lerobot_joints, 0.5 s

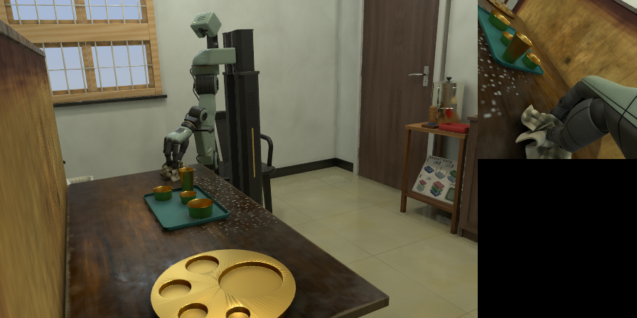R joints -63 11 139 -27 -99 6, 383 389 780, 32 7 -94, 75 59 30, 3, tips 19 41 149, 32 62 151, 10 65 150, -13 50 68. Torso joints 364. Base. Camera 719 1914 1185, -37 -89 -25, -92 40 -5
{"j1.pos": -62.8, "j2.pos": 11.4, "j3.pos": 138.6, "j4.pos": -26.8, "j5.pos": -98.8, "j6.pos": 6.0, "grip.pos": 3, "thumb_x.pos": 19.1, "thumb_y.pos": 41.4, "thumb_z.pos": 149.0, "index_x.pos": 32.1, "index_y.pos": 62.0, "index_z.pos": 150.7, "middle_x.pos": 10.1, "middle_y.pos": 65.1, "middle_z.pos": 149.5, "ring_x.pos": -13.5, "ring_y.pos": 50.3, "ring_z.pos": 68.1, "t1.pos": 363.5, "forward.pos": 0.0, "left.pos": 0.0, "turn_left.pos": 0.0}

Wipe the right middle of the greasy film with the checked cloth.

{"j1.pos": -75.7, "j2.pos": 9.8, "j3.pos": 136.9, "j4.pos": -34.6, "j5.pos": -93.3, "j6.pos": 19.7, "grip.pos": 0, "thumb_x.pos": 24.0, "thumb_y.pos": 79.0, "thumb_z.pos": 132.9, "index_x.pos": 25.4, "index_y.pos": 41.9, "index_z.pos": 141.6, "middle_x.pos": 6.7, "middle_y.pos": 48.9, "middle_z.pos": 141.0, "ring_x.pos": -13.5, "ring_y.pos": 52.1, "ring_z.pos": 67.5, "t1.pos": 363.6, "forward.pos": 0.0, "left.pos": 0.0, "turn_left.pos": 0.0}
